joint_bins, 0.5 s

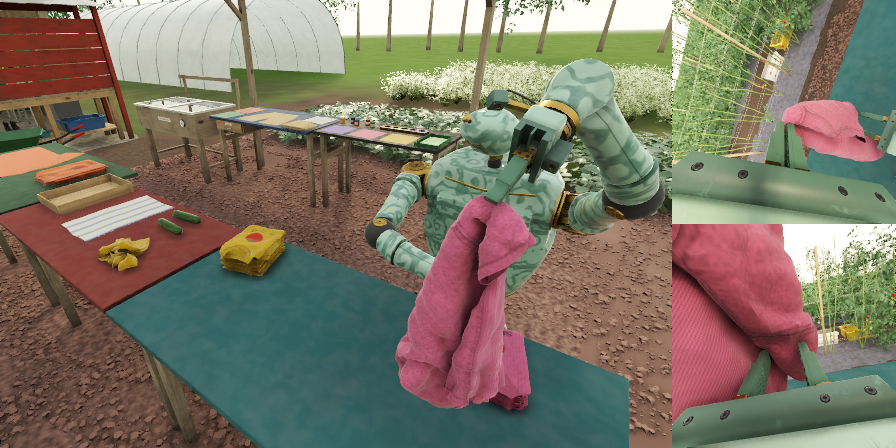R joints 89 -1 -91 79 18 -96 122, 675 75 254, 100 1 -1, 1 -100 0, 39. L joints 132 16 -65 52 107 -102 -22, 671 126 579, 76 -24 -61, -64 -10 -76, 2. Torso joints 261. Base. Camera 1168 218 786, -70 -53 -48, -59 81 -2

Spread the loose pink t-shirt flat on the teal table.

128 124 127 123 126 129 127 54 128 128 128 128 128 128 128 0 128 128 128 128
